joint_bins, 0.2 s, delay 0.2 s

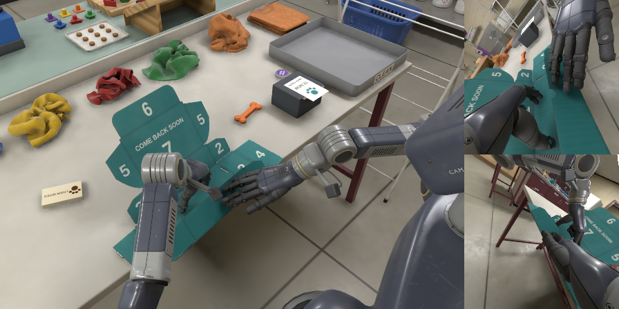R joints 61 69 -92 125 62 -54 13, 399 -71 800, 12 14 -98, 61 77 18, 28, tips 55 104 75, 27 143 97, 4 150 106, -18 148 93, -40 123 85. L joints 27 67 -65 85 71 -73 -26, 544 31 817, 14 4 -99, -33 94 -1, 81, tips 12 1 124, 23 -99 125, 6 -91 125, -10 -41 64, -21 -39 58. Torso joints 409. Base. Camera 37 407 1555, 51 -51 -69, -71 -70 0

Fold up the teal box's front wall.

149 116 112 143 113 138 125 74 128 128 128 128 128 128 128 128 128 128 126 130 128 128 128 128 128 128 128 128 128 128 207 128 130 128 128 127 128 128 128 128 128 127 127 128 127 127 128 128 128 128
